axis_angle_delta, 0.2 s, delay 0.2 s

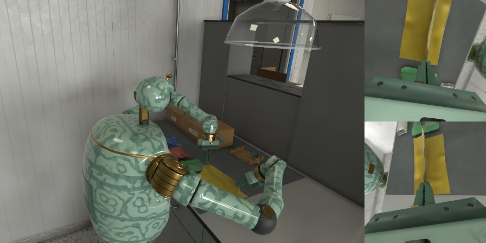R 487 -128 983, -23 64 -73, 97 18 -14, 2. L 470 105 982, -17 -24 -96, -98 -3 18, 2. Base. Camera -259 -858 1644, 48 81 -34, 87 -49 5

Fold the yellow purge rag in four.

right position: 2.2 0.2 -2.1; rotation: -0.95 0.23 0.23 2.5; gripper: 0.3
left position: 2.0 0.2 -1.9; rotation: -0.02 0.89 -0.46 0.6; gripper: 0.0
base: 0.0 0.0 0.0
